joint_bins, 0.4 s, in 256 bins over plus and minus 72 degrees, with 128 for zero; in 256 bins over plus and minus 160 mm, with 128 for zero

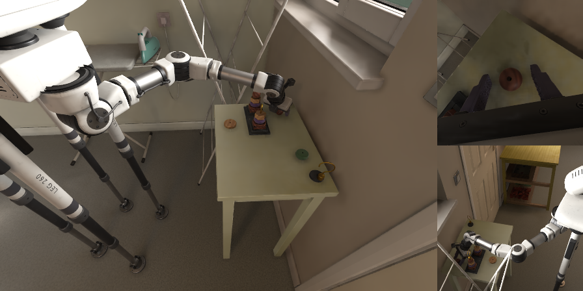R joints -74 89 97 78 123 72 -76, 788 462 20, 24 52 -82, 91 -42 0, 64. Torso joints 575. Base. Camera 707 -333 580, -18 66 -73, 97 25 -2

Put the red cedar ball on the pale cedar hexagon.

128 128 128 128 128 128 128 70 128 128 128 128
